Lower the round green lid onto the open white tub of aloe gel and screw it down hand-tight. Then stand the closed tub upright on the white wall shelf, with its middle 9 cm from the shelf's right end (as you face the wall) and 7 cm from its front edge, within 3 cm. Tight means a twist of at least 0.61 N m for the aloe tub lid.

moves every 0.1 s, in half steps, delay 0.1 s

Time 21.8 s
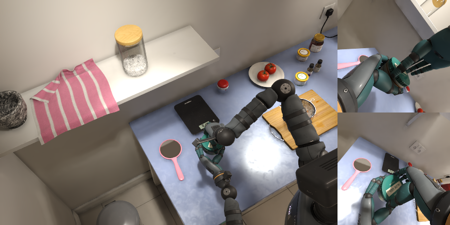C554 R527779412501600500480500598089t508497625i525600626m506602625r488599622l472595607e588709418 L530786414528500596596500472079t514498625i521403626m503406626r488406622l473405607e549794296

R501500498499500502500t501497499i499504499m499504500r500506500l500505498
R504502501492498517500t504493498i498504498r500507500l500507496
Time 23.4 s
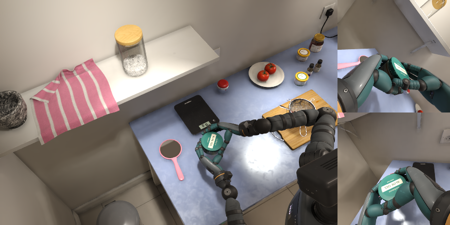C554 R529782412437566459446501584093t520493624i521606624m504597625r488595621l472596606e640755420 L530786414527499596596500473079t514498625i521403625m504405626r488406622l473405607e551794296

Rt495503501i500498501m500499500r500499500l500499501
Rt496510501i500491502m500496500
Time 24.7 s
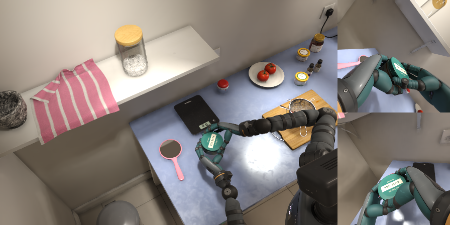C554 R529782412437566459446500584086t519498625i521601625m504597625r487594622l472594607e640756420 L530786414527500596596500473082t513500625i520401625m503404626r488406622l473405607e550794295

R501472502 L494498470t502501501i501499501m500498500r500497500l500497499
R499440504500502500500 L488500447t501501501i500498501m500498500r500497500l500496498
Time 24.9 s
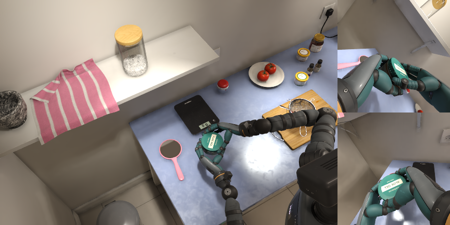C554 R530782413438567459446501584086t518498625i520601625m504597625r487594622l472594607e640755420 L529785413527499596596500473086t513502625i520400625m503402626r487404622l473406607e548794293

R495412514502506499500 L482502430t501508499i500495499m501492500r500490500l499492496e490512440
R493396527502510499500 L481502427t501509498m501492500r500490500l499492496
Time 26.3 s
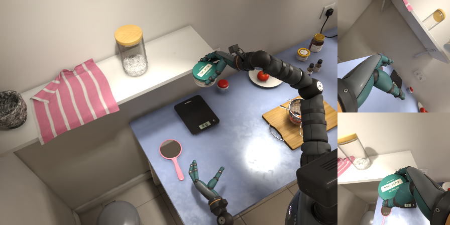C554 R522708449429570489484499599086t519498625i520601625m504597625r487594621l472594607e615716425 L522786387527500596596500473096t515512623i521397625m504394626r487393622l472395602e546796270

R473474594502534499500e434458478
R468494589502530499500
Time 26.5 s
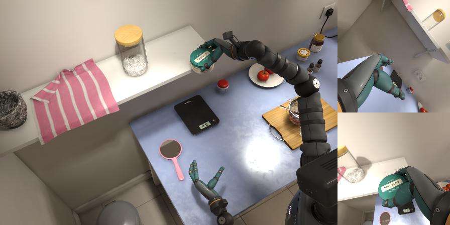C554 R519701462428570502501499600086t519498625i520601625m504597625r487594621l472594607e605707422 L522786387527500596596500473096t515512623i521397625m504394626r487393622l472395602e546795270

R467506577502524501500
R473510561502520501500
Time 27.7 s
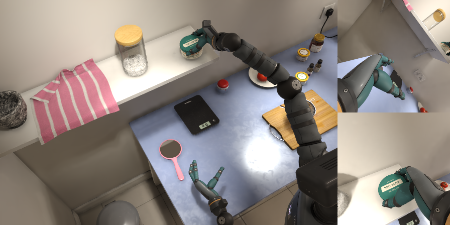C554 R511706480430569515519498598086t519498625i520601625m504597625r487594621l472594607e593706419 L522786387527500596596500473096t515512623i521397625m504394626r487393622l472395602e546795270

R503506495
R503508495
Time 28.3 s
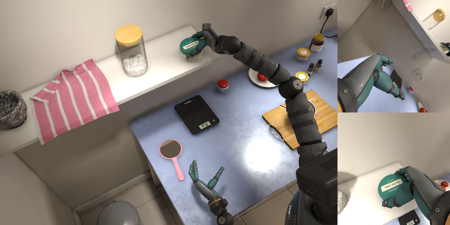C554 R511709480429569515519498598086t521498625i520602625m504597625r487593621l472594607e595708420 L522786387527500596596500473096t515512623i521397625m504394626r487393622l472395602e546795270

R501496498t497534499i500484503m500490500r500497501
hold
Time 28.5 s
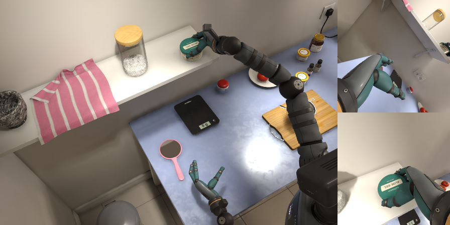C554 R511709480429569515519498598086t521499625i520602625m504597625r487593621l472594607e595707420 L522786387527500596596500473096t515512623i521397625m504394626r487393622l472395602e546795270

Rr500495500
hold
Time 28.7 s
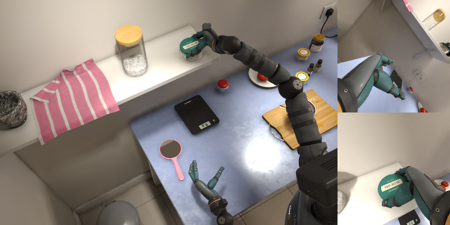C554 R511709480429569515519498598086t521499625i520602625m503597625r487593621l472594607e595707420 L522786387527500596596500473096t515512623i521397625m504394626r487393622l472395602e546795270

hold
R503498495t497532499i500485503
Rt498515501i500493502m500495500r501498500
R503498495499500498500t501500500i500500501m500501500r500500501l500501500
Rt500499500i500501500r500501500
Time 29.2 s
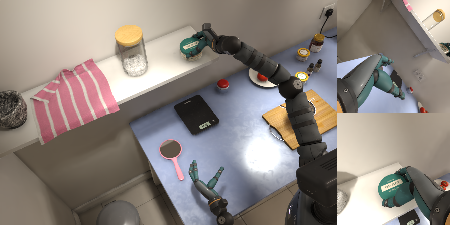C554 R511709480429569515519498598087t520498625i520603625m503598625r487594621l472594607e595707420 L522786387527500596596500473096t515512623i521397625m504394626r487393622l472395602e546795270

R503498495t500499500m500502500r500502500l500502499
Rt500499500i500501500m500502500r500503500l500502499
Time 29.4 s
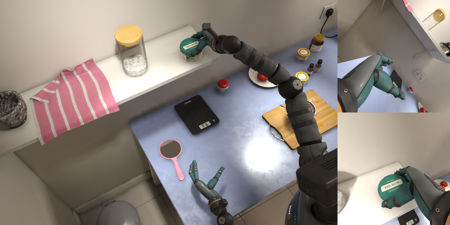C554 R511709480430570515519499598091t521495624i520605624m503598625r487594622l472595607e595707420 L522786387527500596596500473096t515512623i521397625m504394626r487393622l472395602e546795270

R507496496t500498501i500501500m500504500r500504500l500503499
R521480492t498492499i500501500m500507500r500511500l500508496
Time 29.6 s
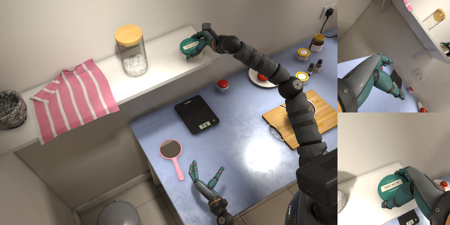C554 R511709480430570515519499598094t521494624i520606624m503600625r487597622l472596606e595707420 L522786387527500596596500473096t515512623i521397625m504394626r487393622l472395602e546795270

R540464485t496493498i501500500r500509500l500508496
R554454471t496496498r501506500
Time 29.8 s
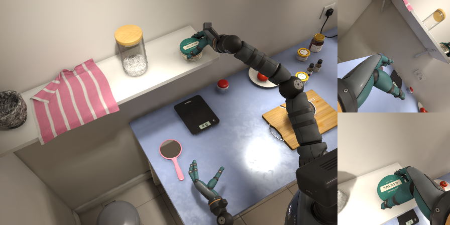C554 R514706479430570515519498598096t519490624i520606624m503605626r487604622l472601604e598706420 L522786387527500596596500473096t515512623i521397625m504394626r487393622l472395602e546795270

R561454457t497499500m501501500
R558458445i500501500
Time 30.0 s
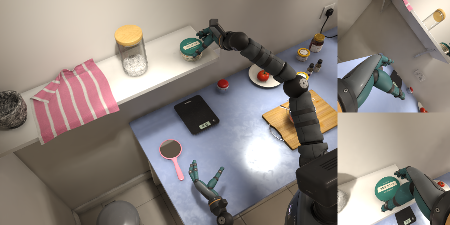C554 R520701476430569515519498598096t517487623i521605625m503606625r487607622l472604602e603705420 L522786387527500596596500473096t515512623i521397625m504394626r487393622l472395602e546795270

R553466441
R547474442
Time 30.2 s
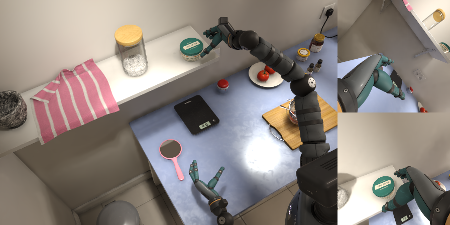C554 R526697470430569515520498598096t516487623i521605624m504606626r488607622l472604602e608705421 L522786387527500596596500473096t515512623i521397625m504394626r487393622l472395602e546795270

R540478448
R532482456
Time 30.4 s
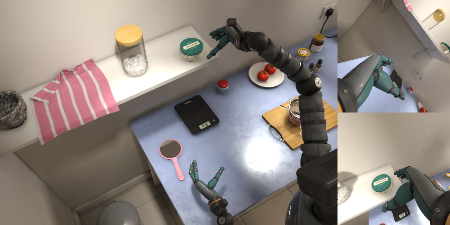C554 R531694464430569515520498598096t516487623i521606624m504607626r488607622l472604602e612705421 L522786387527500596596500473096t515512623i521397625m504394626r487393622l472395602e546795270

R526486466
R515492479
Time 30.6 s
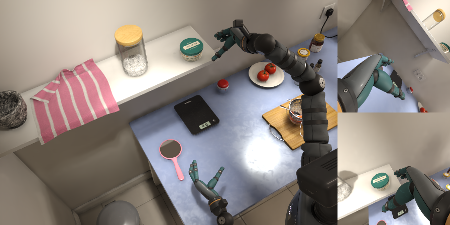C554 R534692460430569515520498598096t516488623i521606624m504607626r488607622l472604602e614705421 L522786387527500596596500473096t515512623i521397625m504394626r487393622l472395602e546795270

hold
hold
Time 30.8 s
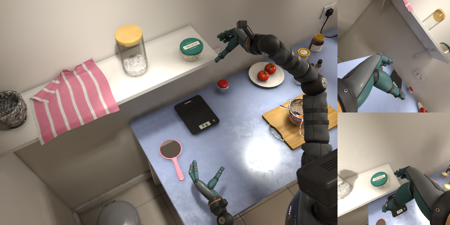C554 R536692459430569515520498598096t516488623i521606624m504607626r488607622l472604602e614705421 L522786387527500596596500473096t515512623i521397625m504394626r487393622l472395602e546795270

hold
hold
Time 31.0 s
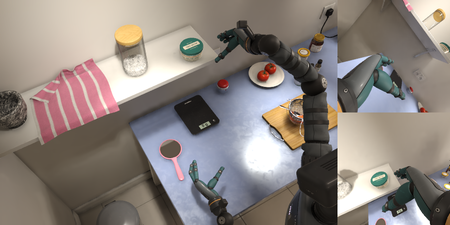C554 R535692459430570515520499598096t516488623i521606624m504607626r488607622l472604602e614705421 L522786387527500596596500473096t515512623i521397625m504394626r487393622l472395602e546795270

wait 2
R501496496
hold
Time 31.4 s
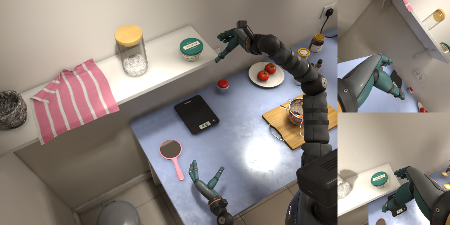C554 R535692459430570515519498598096t516488623i521606624m504607626r488607622l472604602e614705420 L522786387527500596596500473096t515512623i521397625m504394626r487393622l472395602e546795270

hold
hold
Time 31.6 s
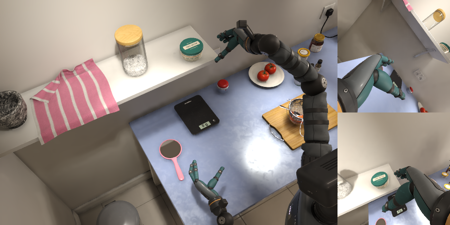C554 R535692459430570515519498598096t516488623i521606624m504607626r488607622l472604602e614705420 L522786387527500596596500473096t515512623i521397625m504394626r487393622l472395602e546795270

hold
hold
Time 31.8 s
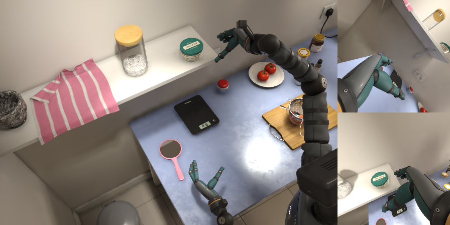C554 R535692459430570515519498598096t516488623i521606624m504607626r488607622l472604602e614705420 L522786387527500596596500473096t515512623i521397625m504394626r487393622l472395602e546795270

hold
hold
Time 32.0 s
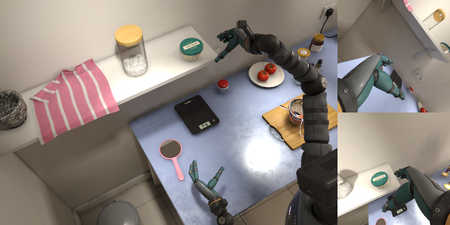C554 R535692459430570515519498598096t516488623i521606624m504607626r488607622l472604602e614705420 L522786387527500596596500473096t515512623i521397625m504394626r487393622l472395602e546795270

hold
hold
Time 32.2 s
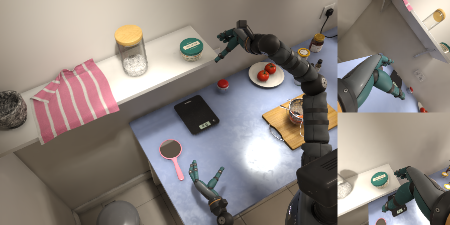C554 R535692459430570515519498598096t516488623i521606624m504607626r488607622l472604602e614705420 L522786387527500596596500473096t515512623i521397625m504394626r487393622l472395602e546795270

hold
hold
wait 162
done
